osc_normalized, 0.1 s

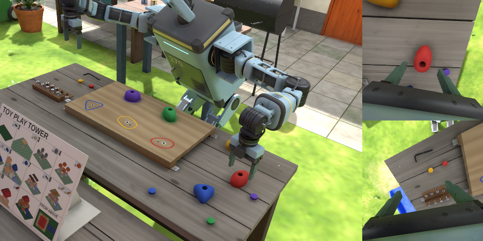R 480 -393 1001, 0 0 -100, 0 100 0, 110. L 407 619 865, 0 0 -100, 0 100 0, 78. Base. Camera 1291 1141 1684, -61 -58 -54, -73 68 9

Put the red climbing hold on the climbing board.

[0.000, 0.000, 0.000, 0.000, 0.000, 0.000, -1.00, 0.001, 0.001, -0.018, 0.000, 0.000, 0.000, -0.42, 0.000, 0.000, 0.000]
